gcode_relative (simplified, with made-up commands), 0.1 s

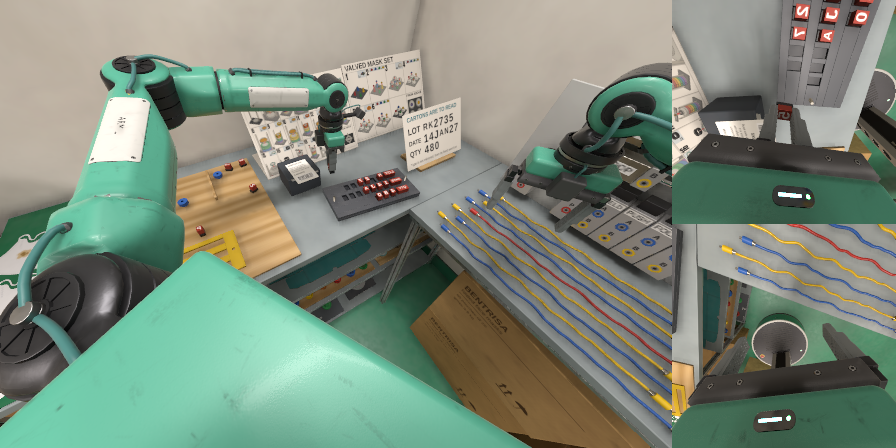R 560 -142 232, 0 0 -100, 0 -100 0, 110. L 634 346 125, -2 0 -100, -69 -72 1, 19. Base. Head 29 51. Camera 122 38 562, 55 31 -78, 49 -87 0

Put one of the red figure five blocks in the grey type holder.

T1 G91 G1 X0.1 Y-0.5 Z-0.1
T2 G91 G1 X8.7 Y-14.3 Z-13.5 A-0.1 B-0.4 C1.6 S0.0
